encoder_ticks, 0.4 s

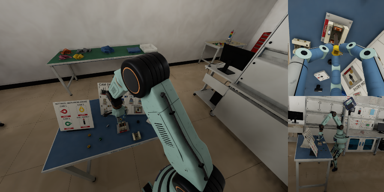R joints -9 30 102 0 40 39, 485 78 126, 1 2 -100, 86 -51 0, 13, tips 0 -14 147, 13 7 146, -12 7 146. Torso joints 290. Base. Camera 41 164 748, 61 -41 -68, -56 -83 0
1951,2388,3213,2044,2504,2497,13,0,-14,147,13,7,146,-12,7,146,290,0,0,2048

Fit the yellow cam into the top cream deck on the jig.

1951,2397,3215,2043,2494,2494,0,0,-8,144,5,2,142,-4,3,142,290,0,0,2048
